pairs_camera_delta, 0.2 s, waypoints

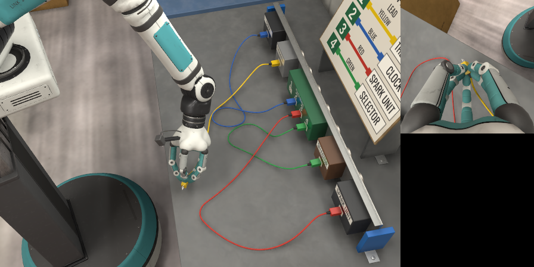R -37 117 1113, -12 93 33, 30 -28 91, 12, tips 0 -12 145, 13 -4 148, 10 11 146, -9 10 146, -12 -3 147. Base. Camera 1016, -7 -60 -80

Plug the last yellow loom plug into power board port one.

position x=+2 y=-8 z=-6 rotation rx=+1.1 ry=-6.3 rz=-2.3 grip=-12 thumb thumb_x=+0 thumb_y=+4 thumb_z=-2 index index_x=-12 index_y=+3 index_z=-7 middle middle_x=-5 middle_y=-5 middle_z=-4 ring ring_x=+7 ring_y=-7 ring_z=-5 little little_x=+10 little_y=+3 little_z=-6 | base forward=+0 left=+0 turn_left=+0.0
